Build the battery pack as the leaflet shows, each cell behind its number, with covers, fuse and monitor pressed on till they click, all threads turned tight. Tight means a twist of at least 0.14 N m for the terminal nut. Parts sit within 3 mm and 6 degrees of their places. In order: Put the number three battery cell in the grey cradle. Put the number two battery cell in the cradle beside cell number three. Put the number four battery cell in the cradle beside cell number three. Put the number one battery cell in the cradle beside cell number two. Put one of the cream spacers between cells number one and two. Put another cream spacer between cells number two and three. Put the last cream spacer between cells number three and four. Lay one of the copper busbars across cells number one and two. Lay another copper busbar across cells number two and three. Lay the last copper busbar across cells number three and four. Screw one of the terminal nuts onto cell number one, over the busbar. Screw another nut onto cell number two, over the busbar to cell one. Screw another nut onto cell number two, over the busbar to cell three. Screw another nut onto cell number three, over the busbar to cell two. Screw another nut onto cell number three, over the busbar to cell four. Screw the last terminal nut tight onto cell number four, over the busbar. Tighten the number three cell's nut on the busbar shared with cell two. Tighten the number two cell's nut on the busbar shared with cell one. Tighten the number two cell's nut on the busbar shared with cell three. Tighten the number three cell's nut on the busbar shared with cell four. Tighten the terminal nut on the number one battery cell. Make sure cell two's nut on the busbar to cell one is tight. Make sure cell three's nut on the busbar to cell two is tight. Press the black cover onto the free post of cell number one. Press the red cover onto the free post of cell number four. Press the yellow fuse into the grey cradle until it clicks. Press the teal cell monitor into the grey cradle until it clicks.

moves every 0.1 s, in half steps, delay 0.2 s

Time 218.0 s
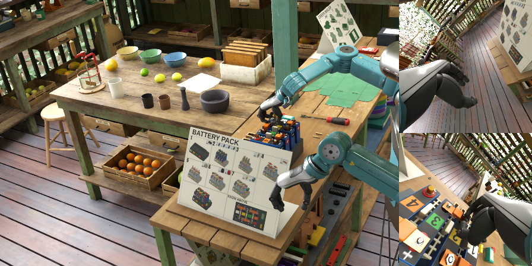C531 R543752675500600500417499555005t518533606i518563609m507543572e625702702 L536711496500600500598500478043t515482625i521424626m505424626e616689453

R469502464
R488500461
R509498473t504502499
R526500506
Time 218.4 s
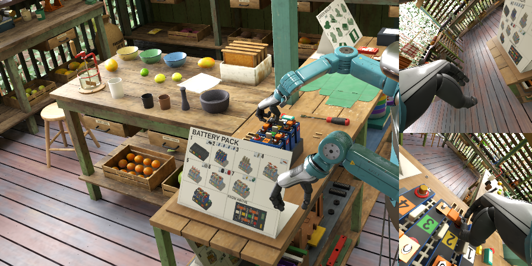C531 R540753675501600500417500556005t514532607i518560608m507543573e623703700 L536711497500600500598500478043t515482625i521424626m505424626e616690453

R531498533
R512500539
R489502526
R470500492i500499500m499500501e478492485
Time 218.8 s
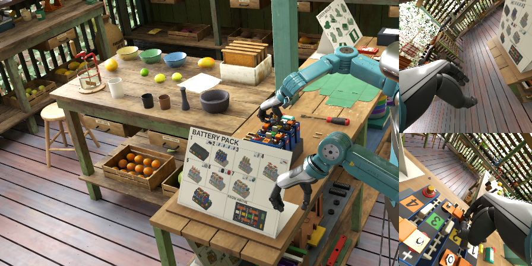C531 R543752675500600501417500555005t518533606i518563608m507543573e625703702 L536711496500600500598500478043t515482625i521424626m505424626e616690453

R469500464
R488498461t501501500
R508500470
R526502506t502502499
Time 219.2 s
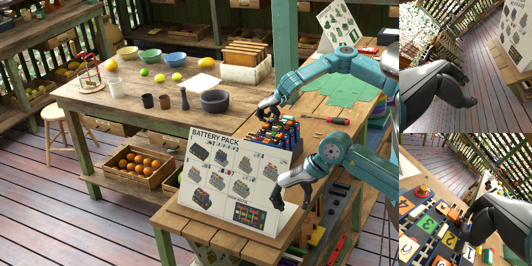C531 R540753676501600500417500556005t514532607i518561608m506543574e623703700 L536711497500600500598500478043t515482625i521424626m505424626e616690453

R531500533t501501500
R512498539
R489502526
R470500492
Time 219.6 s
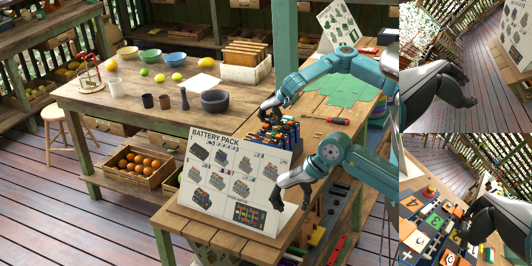C531 R543753675500600500417500555005t518534606i518563609m506543574e625703702 L536711496500600500598500478043t515482625i521424626m505424626e616690453

R469502464
R489498459
R510498471t504502499
R526500506e521492512
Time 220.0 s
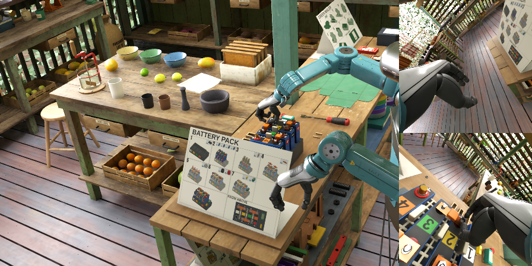C531 R540753675501600500417500556006t514532607i518561608m506543574e623703700 L536711497500600500598500478043t515482625i521424626m505424626e616690453

R531500533
R512500539
R492502530t499500500
R484500514
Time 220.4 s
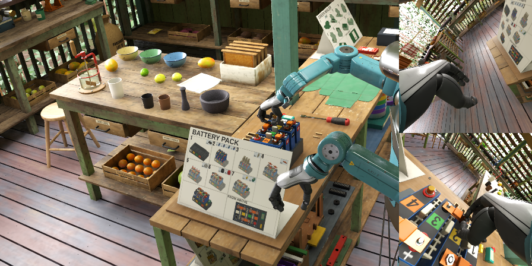C531 R543752675500600500417500555005t518533606i518563609m506543574e625702702 L536711496500600500598500478043t515482625i521424626m505424626e616689453

hold
R499500502
hold
hold
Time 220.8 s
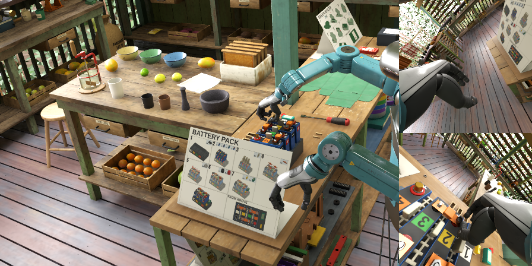C531 R541753679500600500417500555004t517533606i518561608m506543574e626703702 L536711496500600500598500478043t515482625i521424626m505424626e616689453

hold
hold
R486500479t501500500
R476500459
R489500454
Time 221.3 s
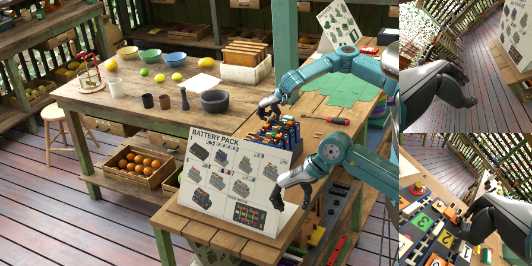C531 R541753679500600500417500555004t517533606i518561608m506543574e626703702 L536711496500600500598500478043t515482625i521424626m505424626e616689453

R509498469
R524500505t503502499
R530500535t500501500
R512500539
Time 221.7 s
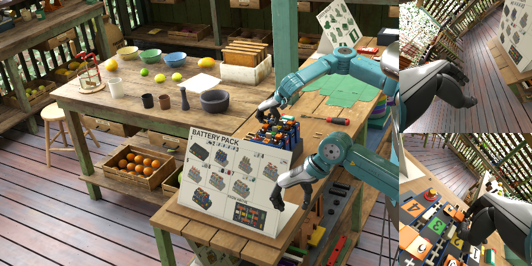C531 R540753672500600501417500555005t518533607i518561608m506543574e622703700 L536711496500600500598500478043t515482625i521424626m505424626e616689453

R489500526t499500500
R470500492e477492484
R469502464
R488498461
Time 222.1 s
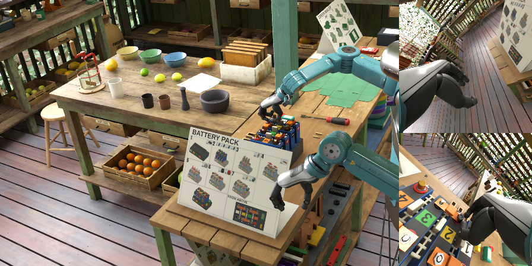C531 R542753678500600500417500555004t518533607i518561608m506543574e626704703 L536711496500600500598500478043t515482625i521424626m505424626e616689453

R511498474t504503499
R528502507
R531500533
R513502542
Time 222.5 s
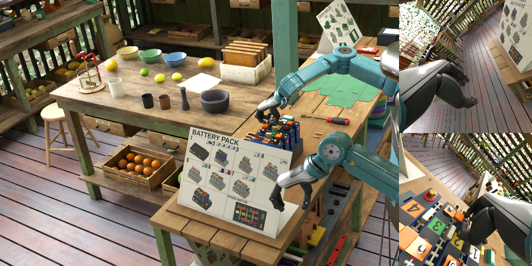C531 R540753672500600500417500555004t517533607i518561608m506543574e622702700 L536711496500600500598500478043t515482625i521424626m505424626e616690453

R494504530t499500500
R471500495
R467500463
R487500458t502500500
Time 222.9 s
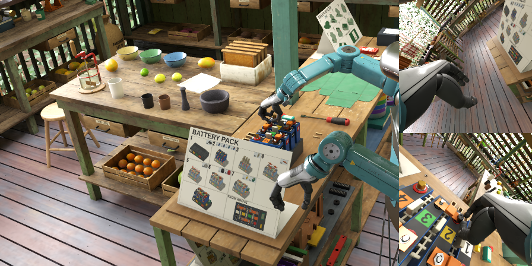C531 R542753678500600500417500555003t518534606i518561608m506543574e626703703 L536711497499600500598500478043t515482625i521424626m505424626e616690453

R511500470
R526500506t505502499e521492512
R531500533t501501500
R513500542
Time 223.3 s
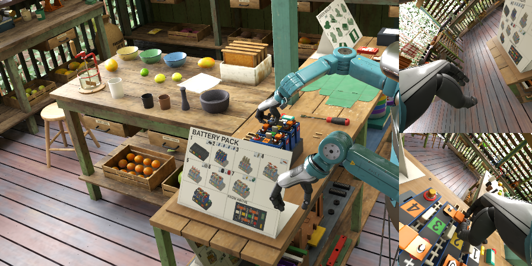C531 R540753672500600500417500555005t517532607i518561608m506543574e622703700 L536711496500600500598500478043t515482625i521424626m505424626e616690453

R491504527t499500500
R470500494
R469500464
R489500459
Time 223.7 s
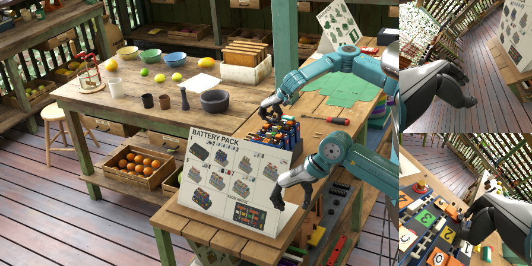C531 R542753678500600500417500555004t518533607i518561608m506543574e626703702 L536711497500600500598500478043t515482625i521424626m505424626e616689453

R509500469t506502499
R525500503t504503499
R531498533t501501500
R513500542
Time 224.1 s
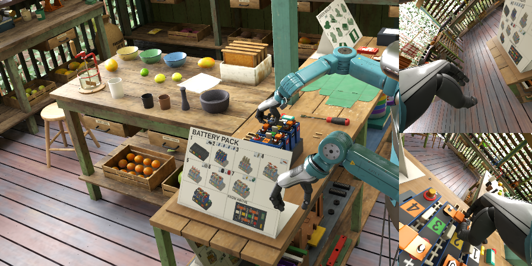C531 R540753672500600500417500555005t517532607i518561608m506543574e622703700 L536711496500600500598500478043t515482625i521424626m505424626e616689453

R491502531
R471500495
R469502464e467492477
R488502456
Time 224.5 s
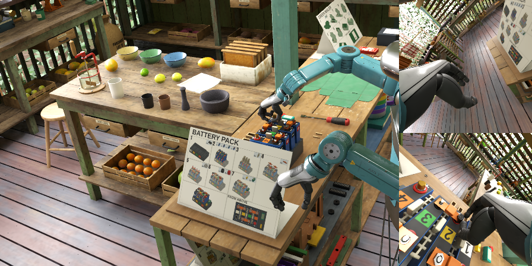C531 R542753678500600500417500555004t518533607i518561608m506543574e626703702 L536711497499600500598500478043t515482625i521424626m505424626e616689453

R510500467
R524500501t506502499
R531500533t501501500
R513500542
